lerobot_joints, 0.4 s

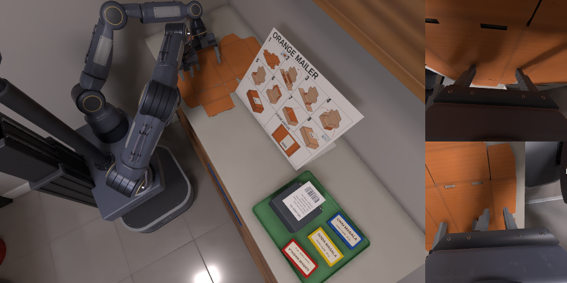R joints -28 48 21 71 -30 80 -26, 461 81 55, 1 0 -100, -99 17 -1, 31. L joints 9 49 17 60 6 77 -97, 587 112 18, -10 -62 -78, 99 -16 0, 90. Torso joints 374. Base. Camera 239 -570 865, 17 37 -91, 84 -53 -6
{"right_j1.pos": -28.3, "right_j2.pos": 47.5, "right_j3.pos": 21.1, "right_j4.pos": 71.1, "right_j5.pos": -30.4, "right_j6.pos": 80.2, "right_j7.pos": -25.7, "right_grip.pos": 28, "left_j1.pos": 8.9, "left_j2.pos": 49.4, "left_j3.pos": 17.3, "left_j4.pos": 59.9, "left_j5.pos": 5.7, "left_j6.pos": 77.1, "left_j7.pos": -96.8, "left_grip.pos": 82, "t1.pos": 374.4, "forward.pos": 0.0, "left.pos": 0.0, "turn_left.pos": 0.0}

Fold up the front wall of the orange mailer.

{"right_j1.pos": -29.0, "right_j2.pos": 45.9, "right_j3.pos": 21.7, "right_j4.pos": 80.2, "right_j5.pos": -33.5, "right_j6.pos": 73.3, "right_j7.pos": -20.0, "right_grip.pos": 63, "left_j1.pos": 8.9, "left_j2.pos": 50.0, "left_j3.pos": 16.8, "left_j4.pos": 61.4, "left_j5.pos": 4.9, "left_j6.pos": 75.1, "left_j7.pos": -97.4, "left_grip.pos": 82, "t1.pos": 372.4, "forward.pos": 0.0, "left.pos": 0.0, "turn_left.pos": 0.0}
